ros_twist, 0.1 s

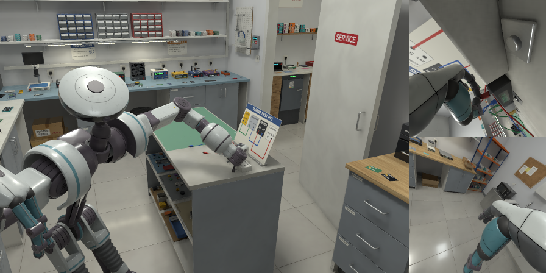R 387 -557 1402, 0 0 -100, 100 0 0, 119, tips 21 -14 152, 30 130 154, 6 130 155. L 354 932 985, -78 62 -5, -62 -78 6, 0, tips 24 -47 134, 31 -63 136, 9 -56 79. Base. Camera 936 -882 1825, -37 85 -38, 92 40 0

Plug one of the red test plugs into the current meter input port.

right_twist: {linear: {x: 0.000, y: 0.000, z: 0.000}, angular: {x: 0.00, y: 0.00, z: 0.00}}
right_gripper: {position: 0.119}
right_thumb: {thumb_x: 0.000, thumb_y: 0.000, thumb_z: 0.000}
right_index: {index_x: 0.000, index_y: 0.000, index_z: 0.000}
right_middle: {middle_x: 0.000, middle_y: 0.000, middle_z: 0.000}
left_twist: {linear: {x: 0.002, y: 0.004, z: -0.015}, angular: {x: 0.00, y: 0.00, z: 0.00}}
left_gripper: {position: 0.000}
left_thumb: {thumb_x: 0.000, thumb_y: 0.000, thumb_z: 0.000}
left_index: {index_x: 0.000, index_y: 0.000, index_z: 0.000}
left_middle: {middle_x: 0.000, middle_y: 0.000, middle_z: 0.000}
cmd_vel: {linear: {x: 0.000, y: 0.000}, angular: {z: 0.00}}
